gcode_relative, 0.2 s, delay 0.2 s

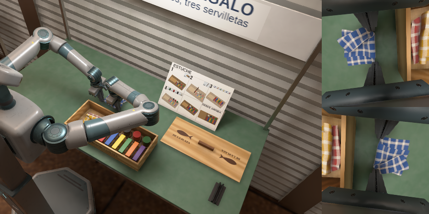R 578 -189 24, 14 1 -99, 99 -2 14, 2. L 578 -56 24, 14 0 -99, -99 -4 -14, 2. Base. Camera -308 -882 1390, 59 26 -77, 49 -87 8

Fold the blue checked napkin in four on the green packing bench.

T1 G91 G1 X-4.2 Y0.0 Z0.8 A0.2 B0.1 C0.0 S33.7
T2 G91 G1 X-3.9 Y0.2 Z0.9 A0.1 B0.1 C0.0 S33.8
